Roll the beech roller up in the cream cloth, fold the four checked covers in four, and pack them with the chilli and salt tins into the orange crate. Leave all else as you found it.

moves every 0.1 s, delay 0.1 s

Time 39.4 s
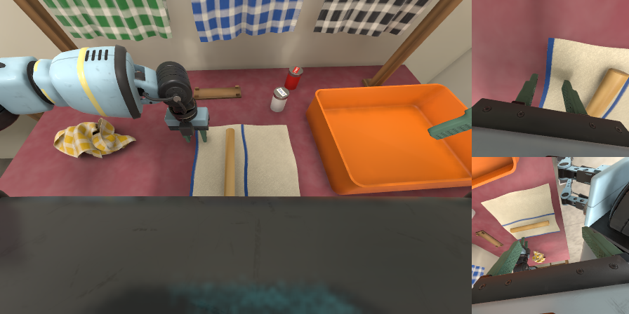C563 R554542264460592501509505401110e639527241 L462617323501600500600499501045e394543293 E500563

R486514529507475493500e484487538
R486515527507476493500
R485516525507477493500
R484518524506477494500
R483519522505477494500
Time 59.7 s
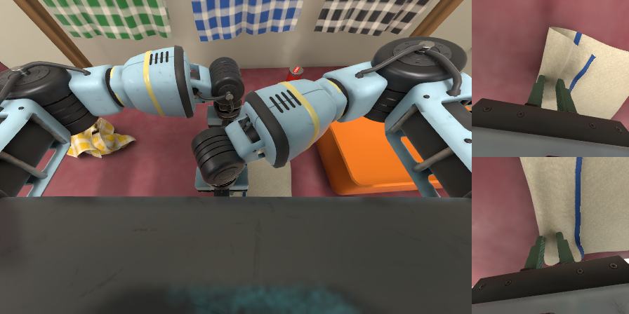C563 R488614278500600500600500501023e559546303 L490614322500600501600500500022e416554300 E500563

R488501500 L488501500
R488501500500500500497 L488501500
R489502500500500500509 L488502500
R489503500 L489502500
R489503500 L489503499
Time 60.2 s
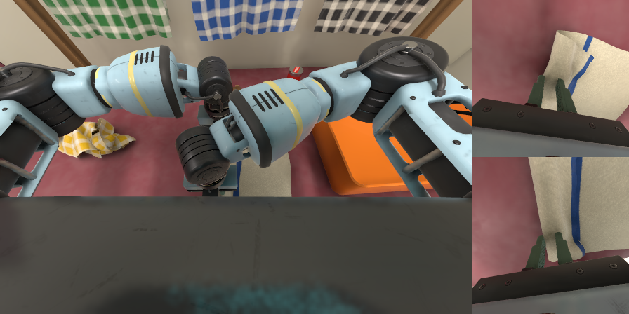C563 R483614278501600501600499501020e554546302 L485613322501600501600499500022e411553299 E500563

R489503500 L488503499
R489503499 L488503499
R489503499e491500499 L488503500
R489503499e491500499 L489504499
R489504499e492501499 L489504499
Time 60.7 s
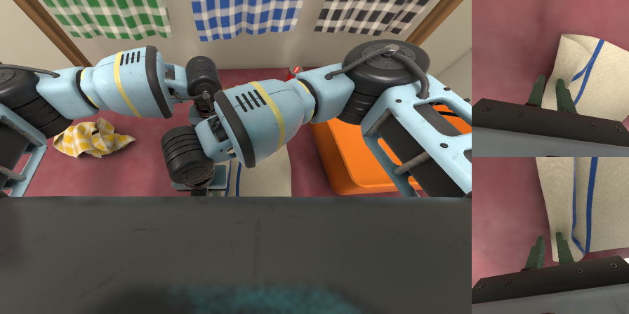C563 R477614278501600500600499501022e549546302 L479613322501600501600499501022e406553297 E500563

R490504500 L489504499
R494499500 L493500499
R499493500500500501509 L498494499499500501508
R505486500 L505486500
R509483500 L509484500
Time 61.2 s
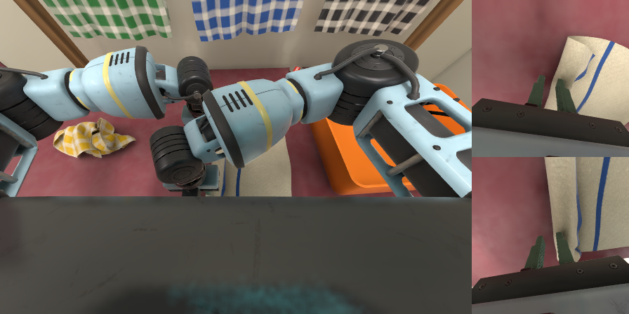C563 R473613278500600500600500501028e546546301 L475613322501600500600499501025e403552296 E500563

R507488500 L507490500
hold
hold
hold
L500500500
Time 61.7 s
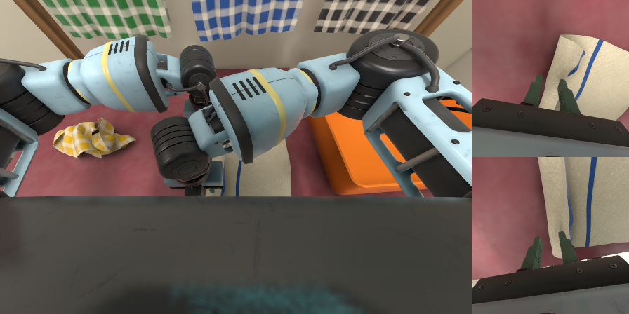C563 R476608278500600500600500501031e548543302 L477608322500600500600500501030e405550297 E500563

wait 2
R497503500500500500496 L498503500500500500496
R495507501500500500492 L495506500500500500492
R495510501 L495508500
R496510500 L497509500
R498509500 L499509500
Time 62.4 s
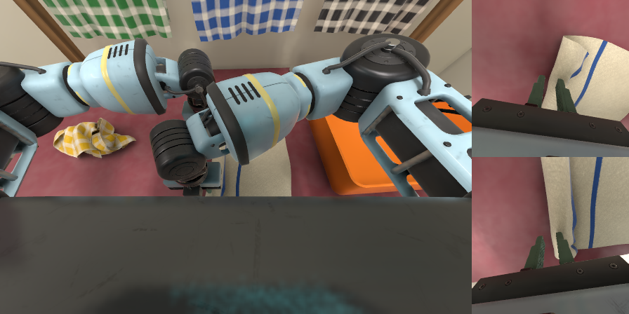C563 R474611278500600500600500501023e547545302 L476610322500600500600500501022e404551296 E500563

R500508500 L499508500
R500506500 L500506500
R501504500 L501504500
R505502500 L505502500
R509502500 L508502500
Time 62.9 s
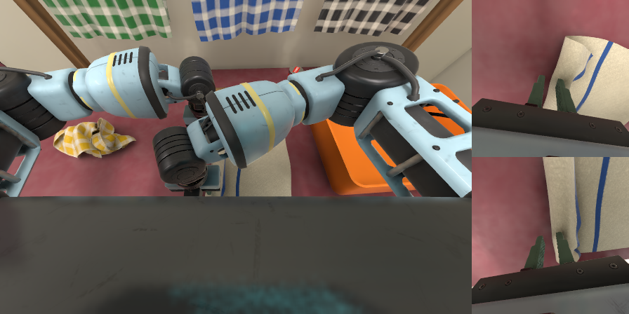C563 R474614278500600500600500501022e546547301 L476614322500600500600500501022e404553296 E500563

R511502500 L511502500
R512503500 L511502500
R512503501 L511502500
R511503501 L511502501
R511504501 L511502501
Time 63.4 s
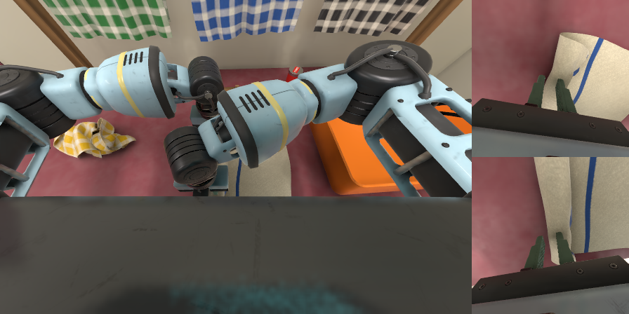C563 R480614278500600500600500501023e552547302 L482613322500600500600500500022e409553298 E500563

R512504501e511498501 L511503501
R512505501 L511504500
R512505501 L510504500
R511505502 L510503501
R510504502 L509502501
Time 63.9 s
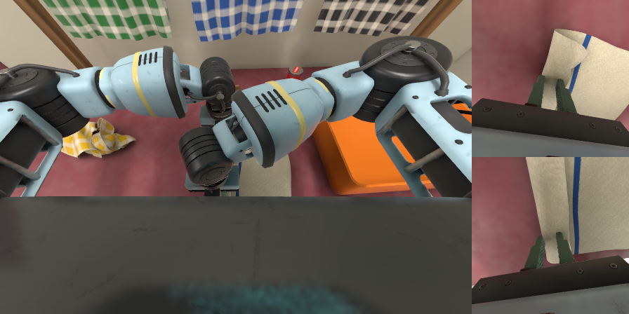C563 R485614278500600501600500501023e558546303 L487614322500600500600500500022e414554300 E500563

R506503501 L506501500
R503502500499500500497
R501502500499500500509
R501502500
R501502500500500499500
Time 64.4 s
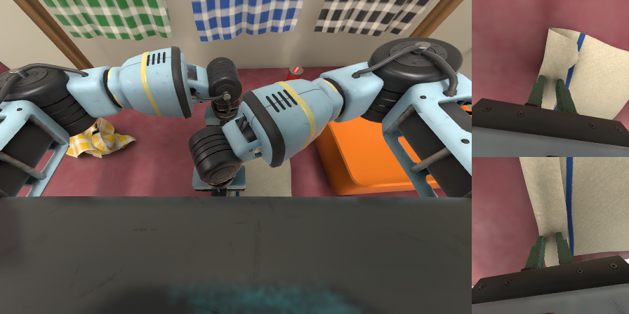C563 R487615278499600500600501501022e560546303 L489614322500600500600500501022e416554300 E500563

hold
hold
R506501500 L505500500
R510500500 L510499500
R512499500 L512499500
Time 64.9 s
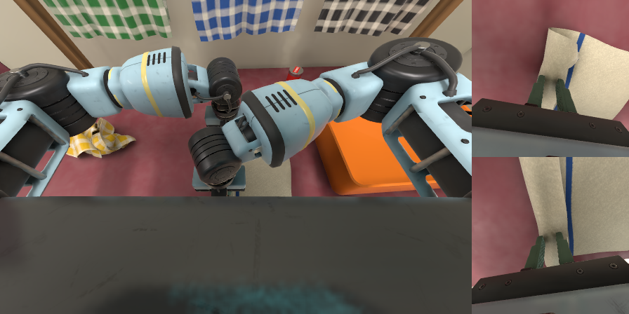C563 R488614278500600500600500500022e560546303 L490614322500600500600500501022e417554300 E500563

R512500500 L512499500
R512500500 L511500501
R511501500 L511501500
R512502501 L511502501
R512503501 L511502501
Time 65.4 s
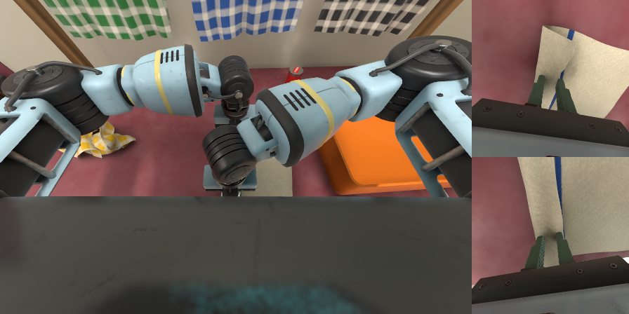C563 R494614278500600500600500500022e566545303 L496613322500600500600500501022e423554301 E500563

R512503501 L511502501
R512504501 L511503501
R512504501e511497499 L511504501
R511504501 L510504501
R507499501 L506498501
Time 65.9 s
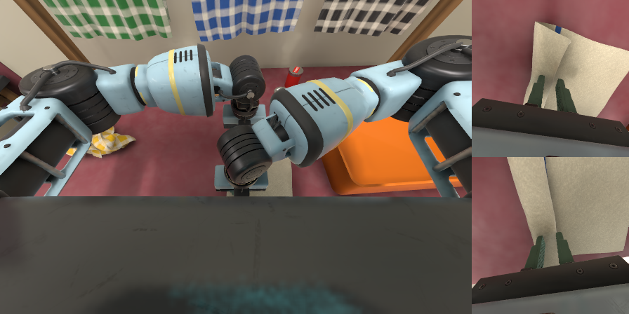C563 R500614278499600500600501501022e573544302 L502613322500600500600500501022e429554302 E500563

R502493502 L501492501
R492487501 L492487501
R482485500 L482487500
R474491500 L474493500
R473499500 L472499500
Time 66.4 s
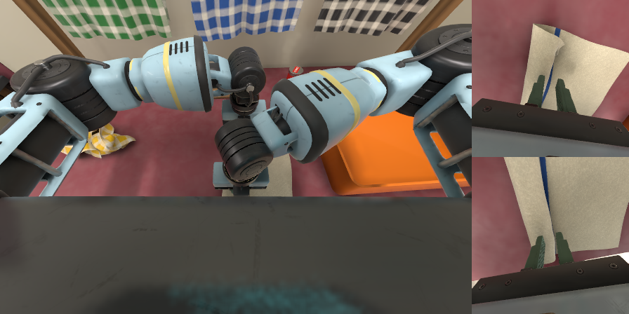C563 R498609278500600500600500501022e570541302 L500609322500600500600500501022e426552302 E500563

R482502500 L482501500
hold
L501500500500500500500
hold
hold
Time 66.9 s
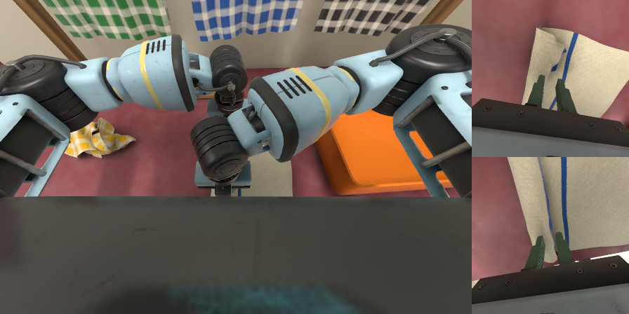C563 R490609278500600500600500501022e562542303 L492608322500600500600500501022e418552301 E500563

hold
hold
R492500500 L492501500
R482500500 L483501500
R474501499 L475502500
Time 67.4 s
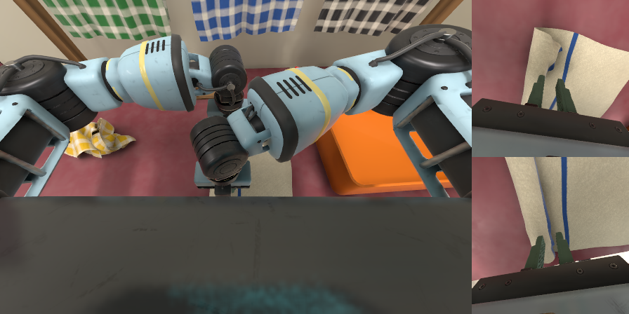C563 R489609278500600500600500500022e561542303 L491608322500600500600500501022e417552300 E500563

R472502499500500500503e474500499 L472503500500500500503
R476503500 L476504499
R483503500 L483504499
R491504500 L492505500
R497506500 L498506501
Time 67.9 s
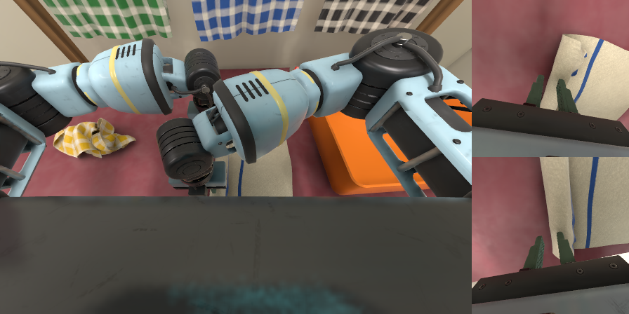C563 R477610278500600499600500500025e549543302 L479610322501600501600499501025e406552297 E500563

R500508500 L500507500
R500509500 L500508500
R500507500 L500507500
R501505500 L501505500
R505503500 L505502500e505497502
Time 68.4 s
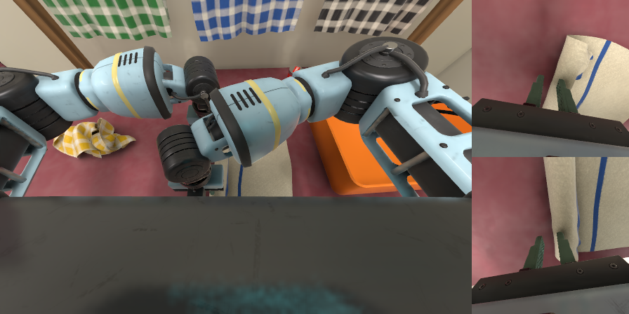C563 R476613278500600500600500501025e548546302 L478614322500600500600500501025e406554297 E500563

R510501500 L510502500
R513500500 L512502500
R513501500 L513502500
R513502501 L512502501
R513502501 L512502500
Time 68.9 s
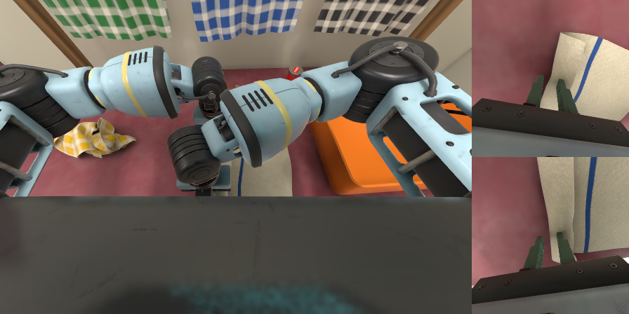C563 R480614278500600500600500500025e552546302 L483614322501600500600499501025e410553298 E500563

R513503501 L512503500
R512503501 L512504501
R512504501 L512505501
R513505501 L511505501
R513504502e512497500 L506500500
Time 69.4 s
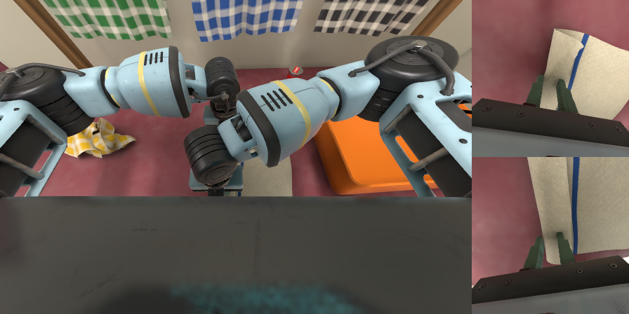C563 R487614278500600500600500501025e558546303 L490614322501600501600499501025e416554300 E500563

R513502501 L502492500500500500497
R512498500500500500497 L501488500500500500496
R512498499500500500509 L501488500
R512499500 L501492500500500500503
R513500500
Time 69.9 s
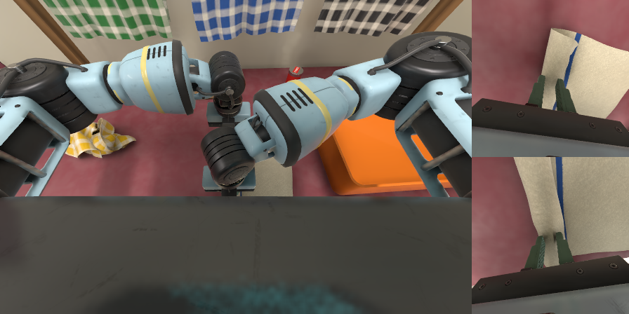C563 R494614278500600500600500500024e566544302 L491610322500600501600500501021e418552301 E500563

R513501500
R513501500
R512502500 L500502500
R511502500 L500505500
R507502500 L500508500
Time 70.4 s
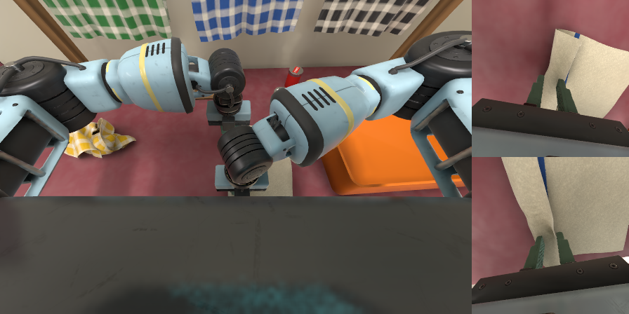C563 R500614278500600500600500501024e572544302 L491610322501600501600499501024e418552300 E500563

R503502500 L501509500
L500507500
L500505500
hold
hold
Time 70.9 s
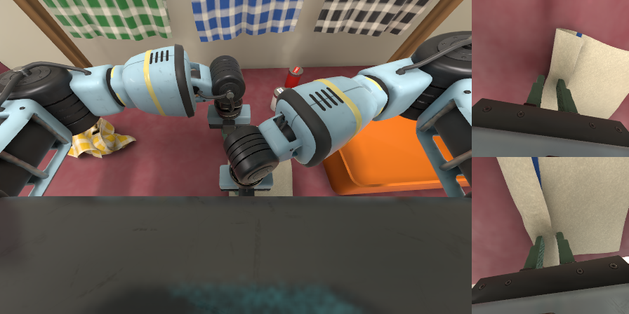C563 R502614278500600500600500500024e574544301 L492613322501600501600499501024e418554300 E500563

L499503500
hold
R500501500
R500496500
R500491500 L500503500
R500488501 L504503500
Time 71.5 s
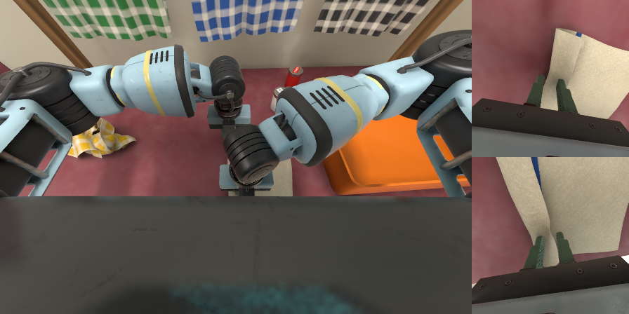C563 R502612278500600500600500500024e574543301 L492613322501600501600499501024e418554300 E500563

R500490500 L509502500
R500494500 L512502500
L512502500
L512502500
L511501500
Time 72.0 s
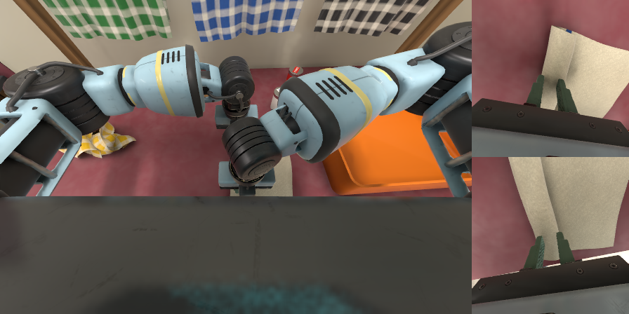C563 R502609278500600500600500501024e574541301 L498614322501600500600499501024e424554301 E500563

R501500500 L512501500
L512501500
L512502500
L512503500
L513503500
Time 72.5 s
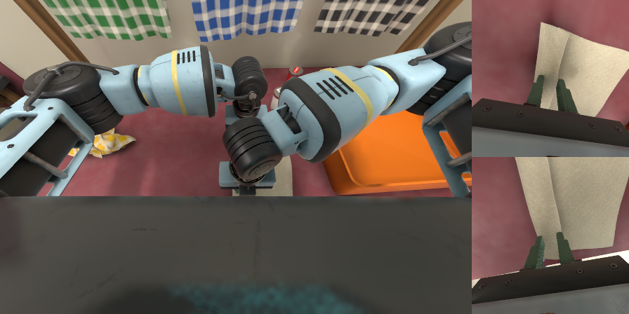C563 R502609278500600500600500501024e574541302 L503613323500600501600500501024e429554302 E500563

L512502500
L512501500
L512501500
R501500501 L512500500
L512500500
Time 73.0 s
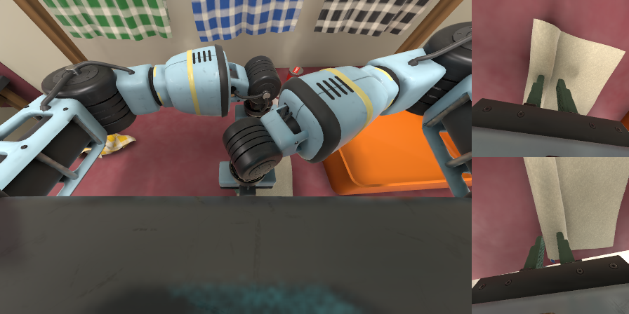C563 R502609278500600500600500501024e575541301 L511613322500600500600500501024e437554302 E500563

L513500500
R500501500 L512500500
R500503500 L512500500
R500506499 L511500500
R500508499 L508500500
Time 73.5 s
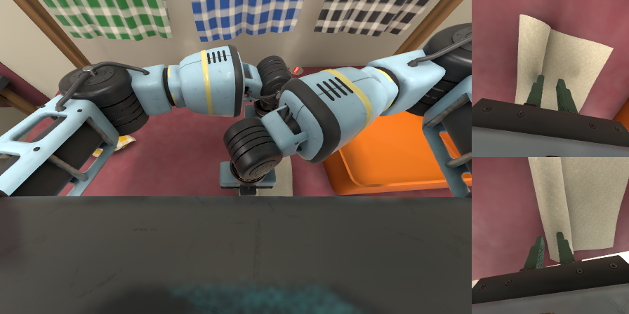C563 R503610278500600500600500501024e575541301 L517613322500600500600500501024e442554301 E500563

R500509500
R500508500
R500506500
hold
hold
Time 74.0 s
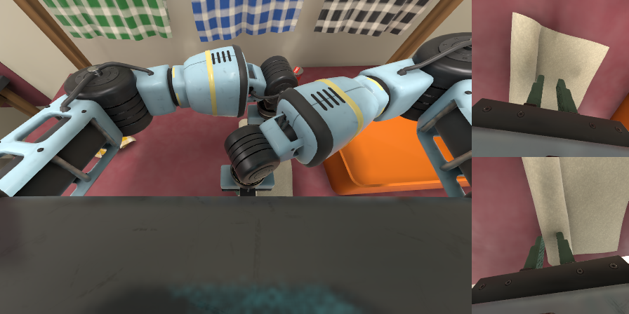C563 R503614278500600500600500500024e574544301 L518613322500600501600500501024e444554301 E500563

hold
R500502500e498498500 L499495500
R500503500 L499489500
R504504500 L494487501
R509505500 L489490500
R512503500 L487495500
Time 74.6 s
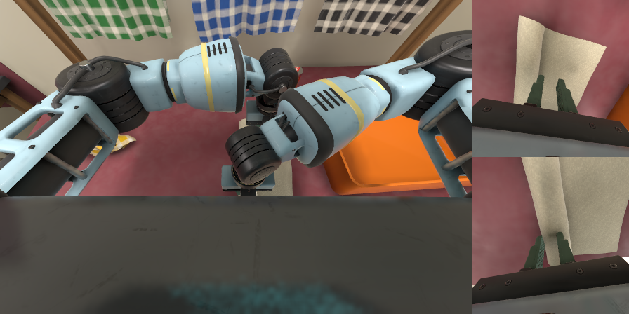C563 R504614278500600500600500501024e575543301 L516609323501600501600499501024e443552302 E500563

R512502500 L487499500
R512501500 L486500500
R512500500 L486500500
R512499500 L486500500
R511499500 L488501500
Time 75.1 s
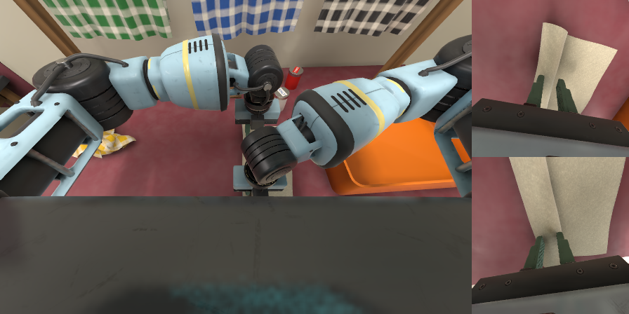C563 R510614278500600500600500500024e581543300 L509608322501600501600499501024e435552302 E500563

R511500500 L492504500
R511500500 L497508500
L500510500
R503501500 L501510500
L500508500
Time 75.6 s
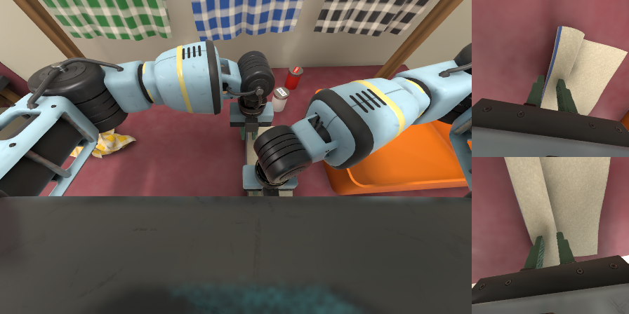C563 R514614278500600500600500501024e587543298 L506612322500600500600500501024e432553302 E500563

L500506501
hold
hold
hold
hold
hold
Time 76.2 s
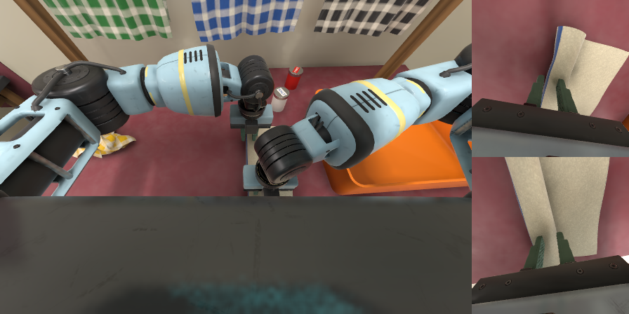C563 R515614278500600500600500501024e587543298 L506613322501600501600499501024e432554302 E500563

hold
R500496500
R500490500 L500502500
R500488501 L505502500
R500489501 L510502500
R500493502 L512503500
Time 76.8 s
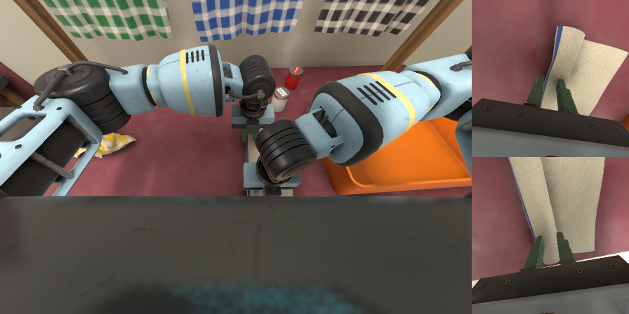C563 R515610278500600500600500500024e588541298 L508613322501600501600499501024e433554302 E500563

R500498502 L512503500
L512503500
R500500501e499497500 L513504500
R500500502e500496500 L513503500
L512501500
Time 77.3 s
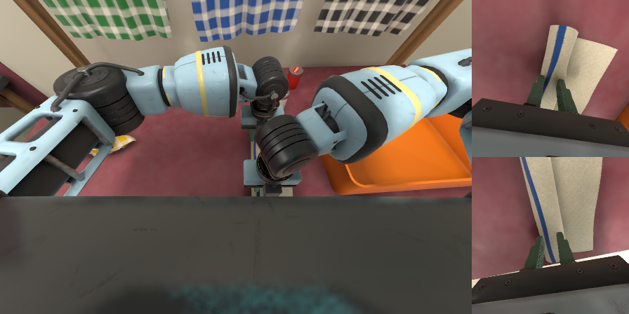C563 R515608279500600500600500501024e588539298 L514614322501600501600499501024e439555301 E500563

R500500501 L512499500
R500500501 L513498500
R501500502 L513499500
R501501502 L513500500
R500504501 L513501500
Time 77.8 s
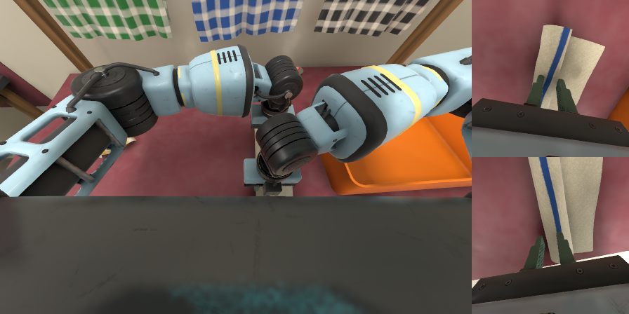C563 R515609280500600500600500501024e588539298 L522613323500600500600500501024e448554301 E500563

R500507500 L512501500
R500510500 L508500500
R500510500
R500508500
R500505500
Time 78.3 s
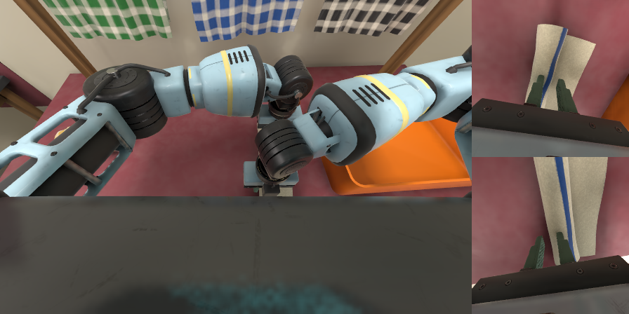C563 R515613280500600500600500501024e588542298 L525613323500600501600500501024e451554300 E500563

hold
R500501500
L500501500
hold
L500500500
R500502500 L500495500
L500490500
R505502500 L501488501
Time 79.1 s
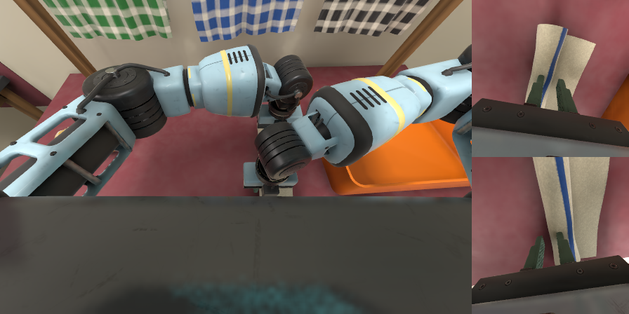C563 R515614280500600500600500501024e588542298 L525612322500600501600500501024e451554300 E500563

R509502500 L501490501
R512502500 L501494501
R512503500 L501498502
R512503500
R512504500
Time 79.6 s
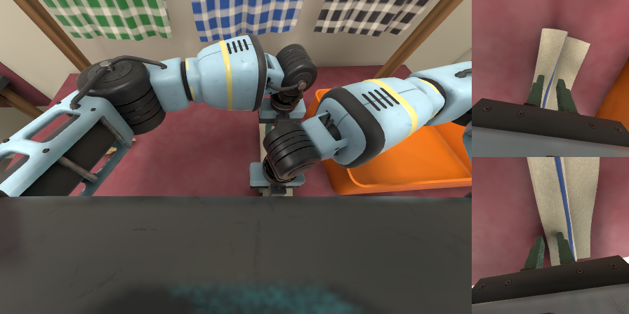C563 R519614280500600500600500501024e592542296 L525608323501600501600499501024e451552300 E500563

R512504500 L500500502
R513504500
R513503500 L501500502
R512501500
R511500500e514497493 L501500501
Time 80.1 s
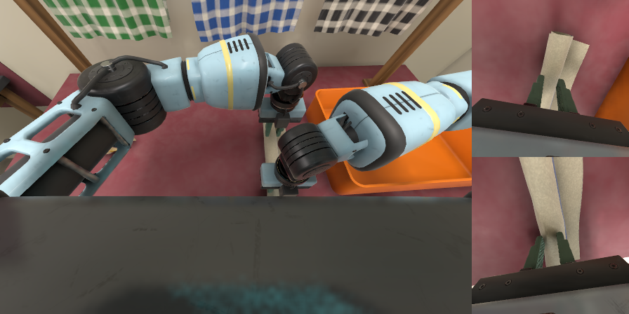C563 R526614280500600500600500501024e601542292 L525608324501600501600499501024e452551300 E500563

R511500500e513494494 L501500502
R512500501e513496493
R513500500 L500501501
R513501500 L500503501
R511501500 L500509500
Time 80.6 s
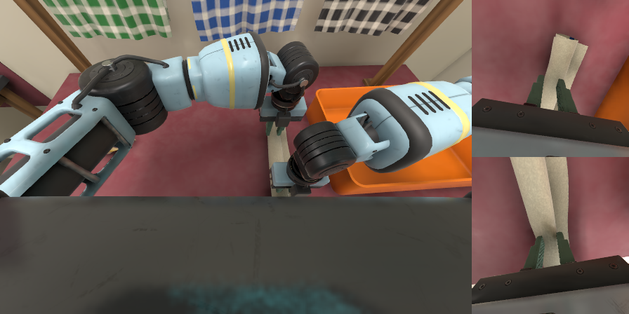C563 R532613280500600500600500501024e606540289 L526608324501600501600499501024e452551300 E500563

R507502500 L500510500
L500510500
L500508501
L500506501
hold
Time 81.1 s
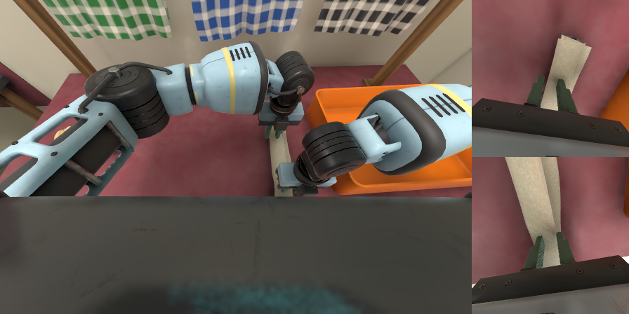C563 R535613280500600500600500501024e609540286 L526612324501600501600499501024e453554300 E500563

L500503500
hold
hold
R501496500
R500490501
R497488503 L503502500
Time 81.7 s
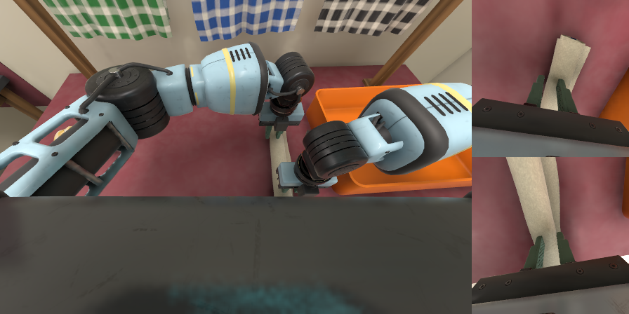C563 R535612280500600500600500501024e609540286 L526612324501600501600499501024e453554300 E500563

R493489504 L508502500
R492494504 L510502500
R492498504 L511502500
R492500504 L511502500
R492501504 L511502500
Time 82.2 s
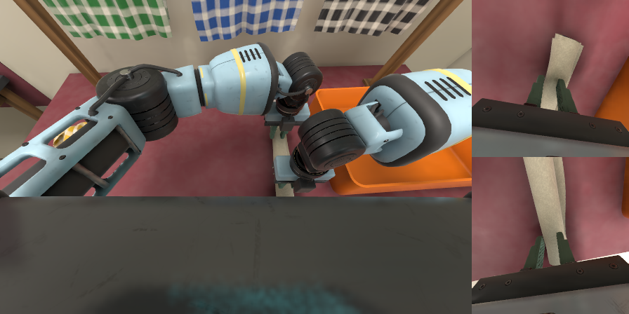C563 R531608281500600500600500501024e606537288 L531612324501600501600499501024e457554298 E500563

R495504503 L510504500
R498507501 L510504500
R500510500
R501510500
R500508500
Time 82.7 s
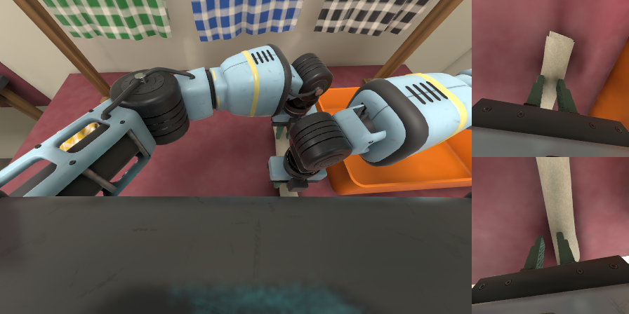C563 R529612282500600500600500501024e604539290 L535613324501600501600499501024e463554297 E500563

R500505500
R500503500
Re501498500
hold
hold
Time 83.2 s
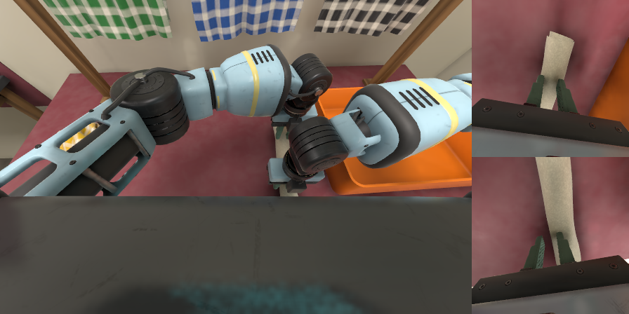C563 R529613282500600500600500501024e604541290 L535613325501600501600499501024e463554297 E500563

L499493501
R501502500 L497484501
R505502500 L493480500
R510502500 L488482499500500500503
R513502500 L480485497
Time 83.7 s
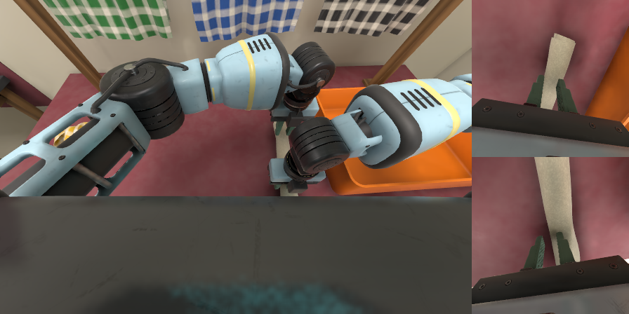C563 R531614282501600500600499501024e604540290 L533607324501600501600499501024e461551298 E500563

R513502500 L471489496
R513503501 L463492495
R513504501 L459493494499500500503
R513505500 L458494493
R513505501 L459495494
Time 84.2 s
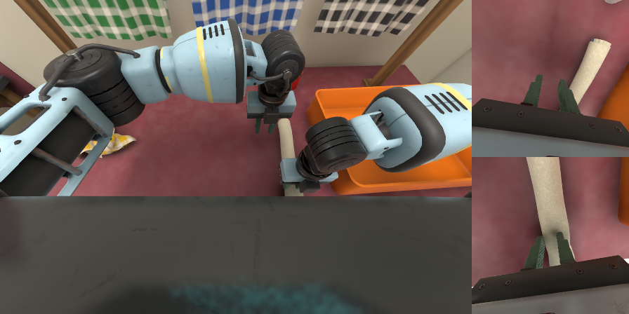C563 R538614282501600500600499501024e611540285 L515602322501600501600499501030e442549302 E500563

R513504501 L461496495
R513502501500500501500 L463497495500500501504
R513501500 L465497495
R514500500e511496488 L465496495500500500503
R513500500 L465497494
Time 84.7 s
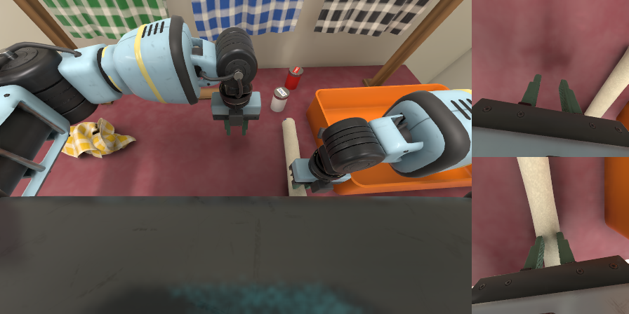C563 R545614282500600500600500500024e620540277 L492599318501600501600499501037e417548301 E500563

R513501500 L464498494
R513502501 L465498495
R513502501 L466499495499500501503
R508502500 L473499496
L481500498
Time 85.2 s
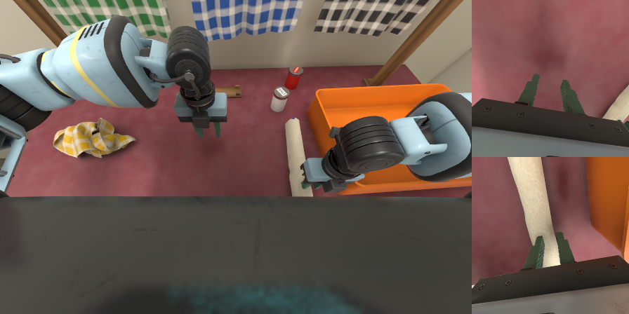C563 R551613282499600500600501500024e624539272 L475598315501600501600499501040e402547296 E500563

R501502501 L491500499
hold
L501500500
hold
hold
